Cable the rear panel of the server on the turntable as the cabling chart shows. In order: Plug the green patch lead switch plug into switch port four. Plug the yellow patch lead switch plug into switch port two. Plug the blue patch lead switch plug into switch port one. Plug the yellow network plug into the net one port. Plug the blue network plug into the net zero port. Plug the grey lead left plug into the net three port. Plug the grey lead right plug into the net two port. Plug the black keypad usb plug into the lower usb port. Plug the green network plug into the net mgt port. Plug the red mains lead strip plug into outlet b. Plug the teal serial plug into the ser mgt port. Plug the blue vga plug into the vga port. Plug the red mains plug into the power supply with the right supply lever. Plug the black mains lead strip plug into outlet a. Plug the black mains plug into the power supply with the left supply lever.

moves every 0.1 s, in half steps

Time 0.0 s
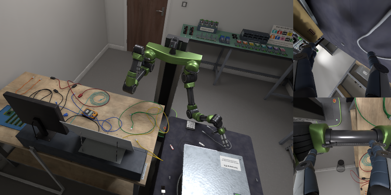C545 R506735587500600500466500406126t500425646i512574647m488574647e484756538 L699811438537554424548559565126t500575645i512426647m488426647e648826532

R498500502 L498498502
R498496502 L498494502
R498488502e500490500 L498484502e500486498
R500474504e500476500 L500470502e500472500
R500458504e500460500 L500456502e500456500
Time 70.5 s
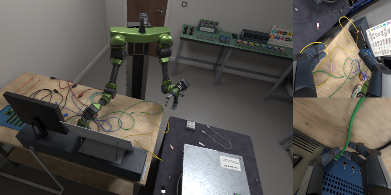C545 R400803439494597477589516542016t500484645i512521647m488513646e438778540 L570751483467563430430434474084t500551645i512450647m488450647e579791581

Rt500497500m500506502
R501492506t500501500m500499500
R503488512t500503500m500496499
R505482522
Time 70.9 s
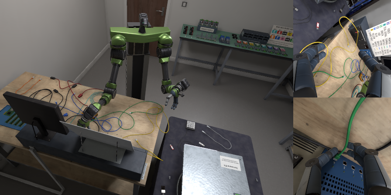C545 R400802440494597476589516542019t500481645i512517647m488519647e438779540 L570751483467563430430434474084t500551645i512450647m488450647e579791581

R508474529
R511446539i500499499
R512416549i500498499
R515392555i500499500
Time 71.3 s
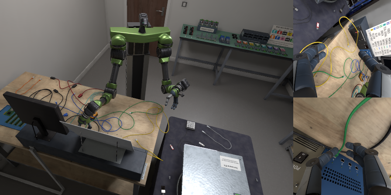C545 R402796445494597476589516542017t500482645i512516646m488517647e439780542 L570751483467563430429434474084t500551645i512450647m488450647e579791581

R515388555
R511414541
hold
hold
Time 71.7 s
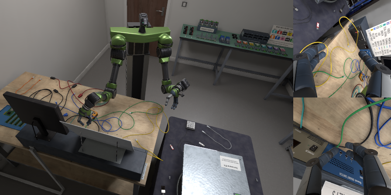C545 R403782451494597476589516542017t500482645i512516647m488517647e439780541 L570751483467563430430434474084t500551645i512450647m488450647e579791581

hold
hold
hold
R500496502
R500488502e500490498 L500490502e500490498
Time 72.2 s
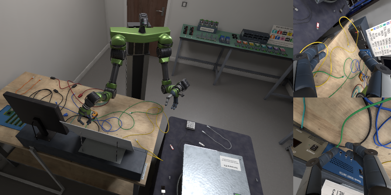C545 R403781452494597476589516542017t500482645i512516647m488517647e439779541 L570751483467563430430434474084t500551645i512450647m488450647e579791581

R500474502e500474498 L500474502e500476498
R500454502e500458498 L500456502e501458496
R500438504e499444494 L500438504e503446494
R500434504e499440494 L500434504e503440494
